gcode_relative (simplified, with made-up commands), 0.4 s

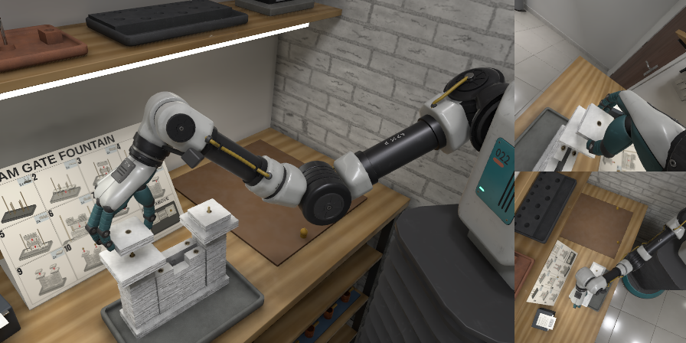R 654 -137 1061, 0 1 -100, 85 53 0, 59, tips 15 10 124, 23 84 125, 6 84 125, -10 43 56, -22 41 51. Base. Camera 549 431 1575, -17 -81 -56, -98 17 6

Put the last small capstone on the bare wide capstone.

G91 G1 X-2.0 Y-0.2 Z-18.1 A-0.3 B0.3 C0.0 S44.5
